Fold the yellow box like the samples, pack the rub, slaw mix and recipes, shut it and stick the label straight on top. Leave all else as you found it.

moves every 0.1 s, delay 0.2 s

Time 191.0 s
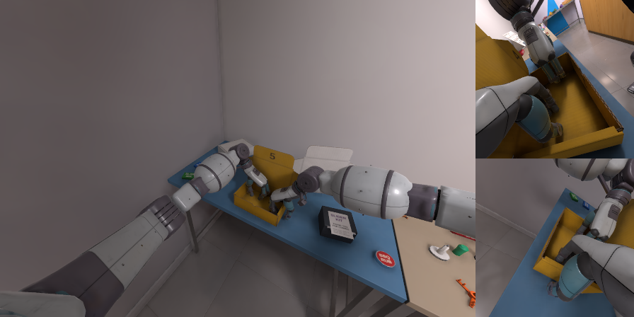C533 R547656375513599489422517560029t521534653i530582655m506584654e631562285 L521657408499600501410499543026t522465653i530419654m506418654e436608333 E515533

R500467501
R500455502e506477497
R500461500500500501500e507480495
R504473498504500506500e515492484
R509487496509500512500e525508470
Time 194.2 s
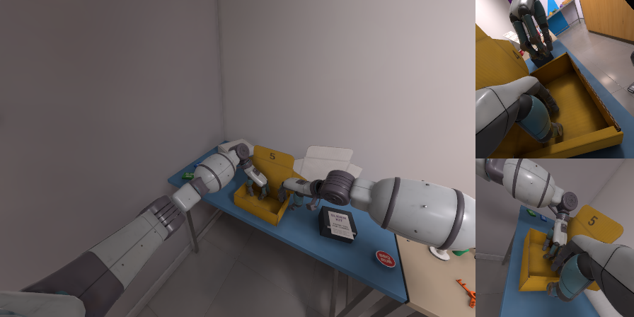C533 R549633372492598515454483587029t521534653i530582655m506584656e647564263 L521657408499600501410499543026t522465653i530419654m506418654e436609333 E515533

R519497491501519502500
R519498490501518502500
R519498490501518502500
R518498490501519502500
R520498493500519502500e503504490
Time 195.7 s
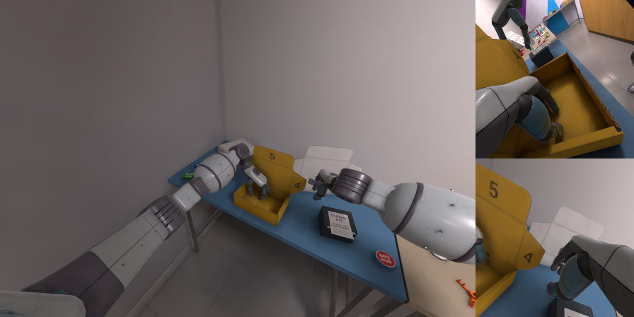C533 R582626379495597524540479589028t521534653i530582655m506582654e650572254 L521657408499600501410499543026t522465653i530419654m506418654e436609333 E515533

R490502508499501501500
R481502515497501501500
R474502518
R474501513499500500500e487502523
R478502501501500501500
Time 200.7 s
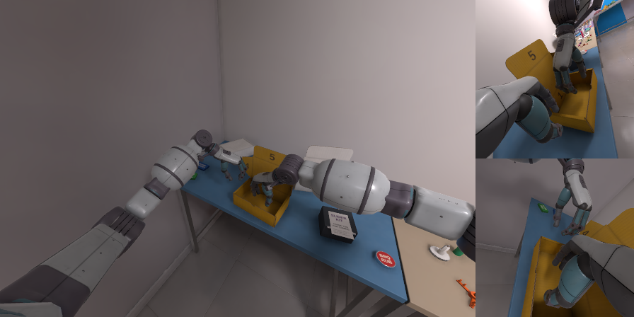C533 R523640385502600498447503584061t521517653i530599655m506599654e624570290 L493631413518598498402518498028t521466653i530418654m506417655e405611324 E515533

R503530503 L483495517498479499500
R501522499500500500500 L486496519498480499500
R501515499 L496496526498480499500
R501512500 L507495536498480499500
R501511500 L518495546497480498500
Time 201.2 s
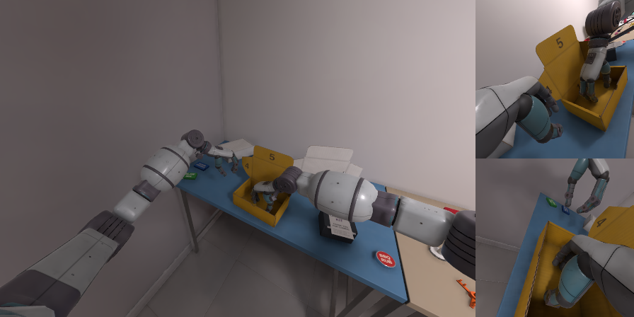C533 R525657390501600499437502578061t521517653i530599655m506599654e620577291 L484628423520598501410519460028t521466653i530418654m506417655e398612320 E515533

L525495552497480498500
L521498542497485498500
Ri500502500 L512499522
L502500507501498500500
hold
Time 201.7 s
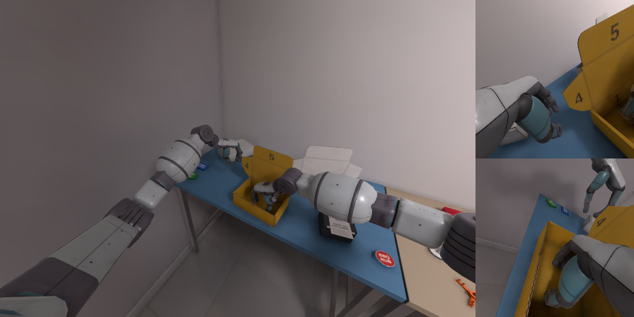C533 R525658390499600500437500578061t521517653i530597654m506598654e619579291 L492626443523597501427518434028t521466653i530418654m506417655e411607329 E515533

R501510499m500501501 L500500501
Ri500503501 L503501499
R501510499500500499500 L511501492501500499500
L518501484502500498500
R502510499500500499500i500504501 L519500479
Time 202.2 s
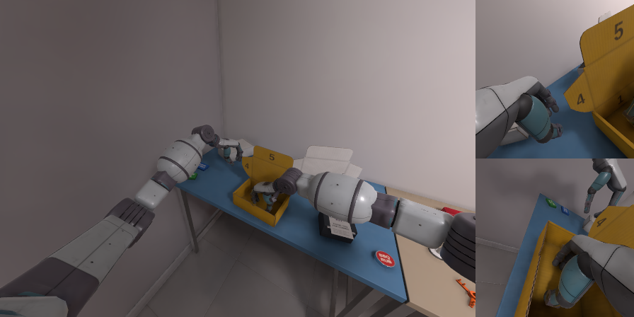C533 R525658390500600500437500578061t521517653i530597654m506598654e620579291 L493626443523597502428519434028t521466653i530418654m506417655e412607330 E515533

L514500479
Rt500500501m500502500 L502501481499500499500
R501511500i500504500m500501500 L492505482498499498500
L485506482498498497500
Rm500499500 L486507481498498497500
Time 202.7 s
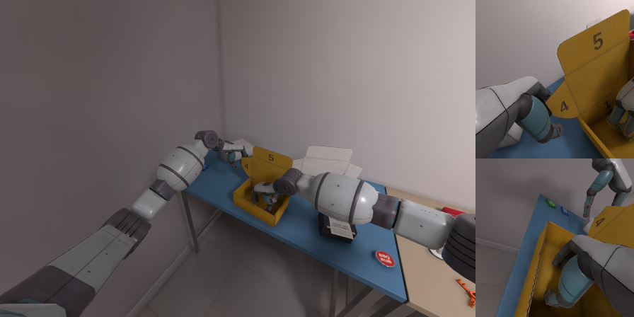C533 R525658390499600501437499578061t521518653i530598655m506600655e620579290 L499626433525597504428521434028t521466653i530417654m506417655e409613325 E515533

R501511499t500499500 L489507480498499496500
R501511499500500500500 L493507480497499495500i500503500
Ri500505500 L499507479496498494500
Rt500499500 L504504479495498493500i500505500
L509500481494498491500
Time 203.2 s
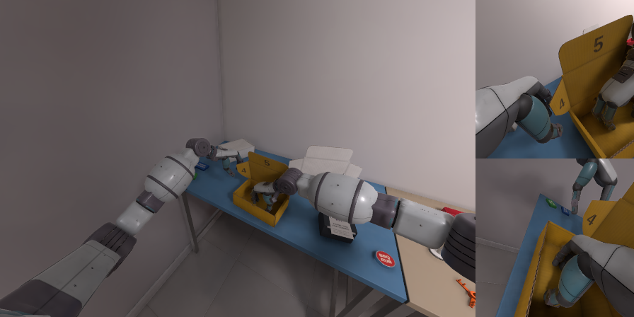C533 R525658390500600500437500578061t521518653i530598655m506599655e620579290 L494628423531595502432524431030t521466653i530415655m506417655e400619316 E515533

L514496485493499489500i500504499
L517494489493500488500
L520494492493500488500
L521495495493500489500
L520495498494500490500i501500500
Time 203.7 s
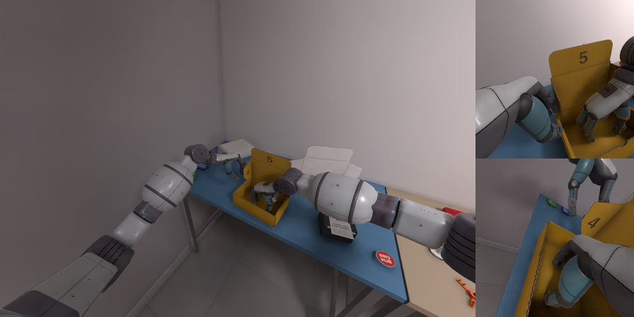C533 R525658390500600500437500578062t521517653i530599654m506599655e620579290 L500627413547588493438528426027t521466653i529420654m506417655e400625309 E515533

Rm500499500 L514497501496500493500i501499500
Ri499503501 Li501498501
Ri499502501 Li500497501
hold
Li500497500
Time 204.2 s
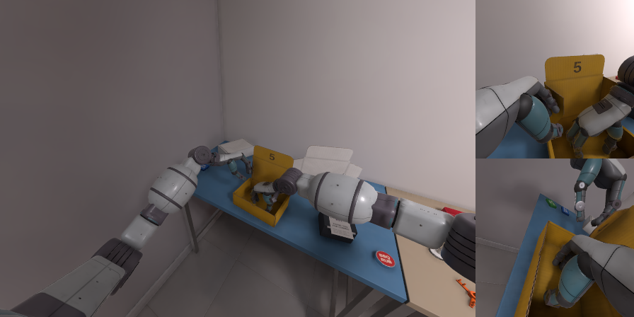C533 R525658390500600500437499578062t521517653i530599655m506599655e620579290 L507625412557581487442529424027t521466653i530420654m506417655e405629309 E515533

Rt501499500i500502500m500501500 L500501501500500501500
L491504504503500505500t500504500i500493500m500496500
L479507507506500510500t500507500i500489500m500493500
Ri501502500 L471509514508500514500t500510500i500485500m500490500
R502510499 L470510518509501515500t500511500i501483500m500490500
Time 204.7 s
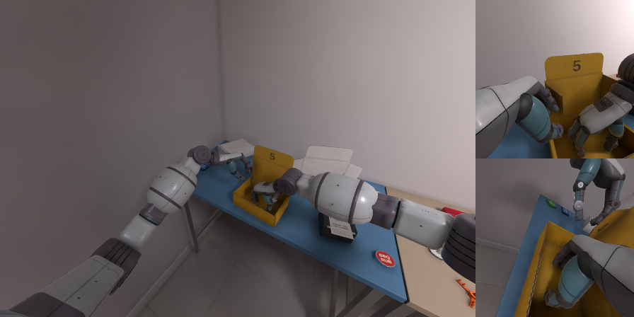C533 R525658390499600501437499578062t521517653i529599655m506599655e620579290 L504625413554583490441529425033t521468653i530415654m506415655e404628309 E515533

R502496499 L467510508509504514500t500511500i501483499m500489500
R501478499i500501500e505486501 L462510490508507512500t500511500i500491500m500489500
R500461500e507477501 L456507477508508511500t500510500m500490500
R500450499t500501500i500498500e508473501 L453503474507507510500
R506459487i500498500e514479493 L454502492505504511500
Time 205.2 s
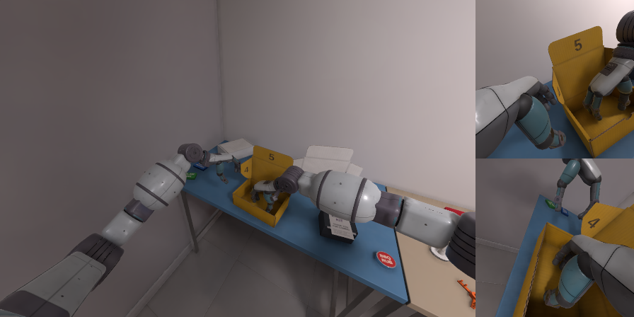C533 R525653389500600500437500578063t522517653i530601655m506599655e621577289 L486630413533594501430525433069t521485653i530393654m506398655e392622307 E515533

R513468475e523483483 L459500515502499511500
R524478465e532487472 L473498524500497508500
R529487457499501501500e536491464
R532494450499505501500e537496457
R531491449501509501500e536496452
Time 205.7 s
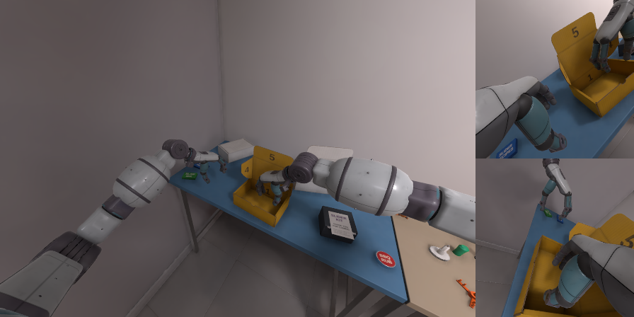C533 R532635379500600501437499578061t522517653i530599655m506599655e630566284 L467630416519598506426518436076t521490653i530393654m506394655e380615305 E515533

R530490452502514501500
R528494456502517502500 L499503499
R527495461502519502500
R526493465502519502500
R518496475501513501500
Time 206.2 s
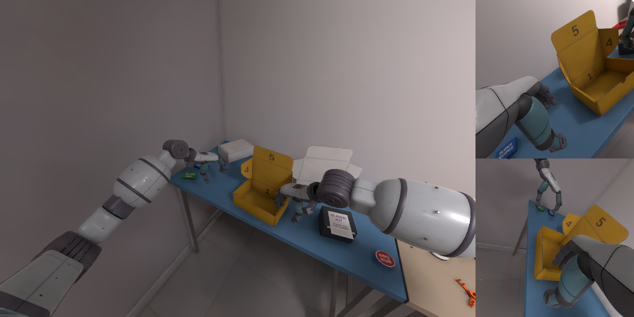C533 R546631357498600505455495589061t522517653i530599655m506599655e648566261 L467630416518598506426518436076t521490653i530393654m506394655e380615306 E515533

R508499488500506500500
hold
hold
hold
R500500501500500500500
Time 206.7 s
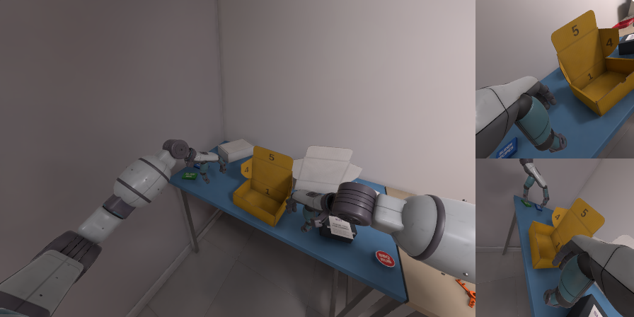C533 R552629348498600507470493595061t522517653i530599655m506599655e653567249 L467630416518598506426518436076t521490653i530393654m506394655e380615306 E515533

hold
L501500498
L501500498
R500501500
hold
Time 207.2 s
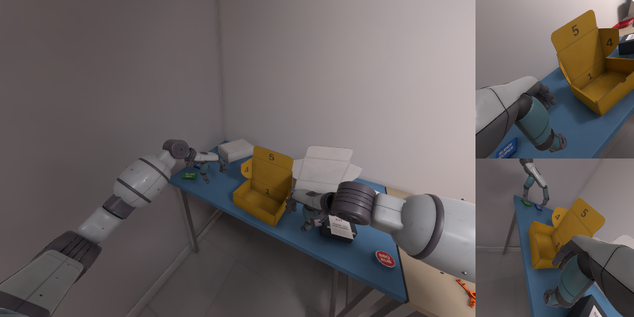C533 R552629349498600507470493595061t522517653i530599655m506599655e653567249 L467630416518598506426518436076t521490653i530393654m506394655e380615306 E515533

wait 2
B500502498
B501507494
B501515488
B502523482
L497502501 B502529477
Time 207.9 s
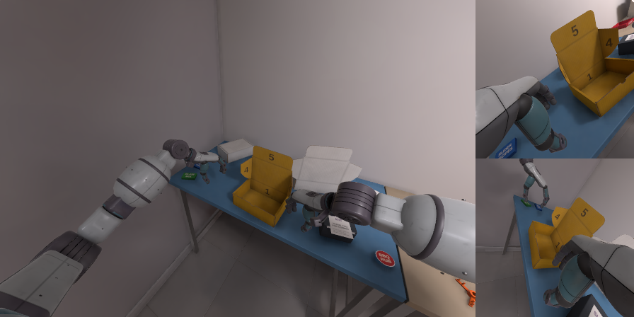C533 R552629348498600507470493595061t522517653i530599655m506599655e652567249 L467630416518598506426518436076t521490653i530393654m506394655e380615306 E515533

B503533474
B503535472
B504536471
B504535471
B503532474
